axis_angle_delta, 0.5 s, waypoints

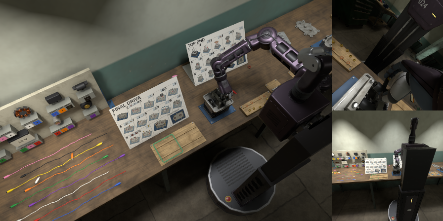R 355 47 216, 3 -2 -100, -100 -3 -3, 38, tips 12 13 105, 20 60 105, 4 67 106, -9 36 47, -18 35 43. Base. Camera -154 648 1407, 44 -20 -88, -49 -87 -5

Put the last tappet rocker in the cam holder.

position: -0.1 0.0 -0.7; rotation: 0.02 -0.68 0.73 1.3; gripper: 2.3; thumb: 0.0 0.8 -0.1; index: 0.0 0.0 0.0; middle: 0.0 -0.8 -0.1; ring: 0.0 0.0 0.0; little: 0.0 0.0 0.0
base: 0.0 0.0 0.0
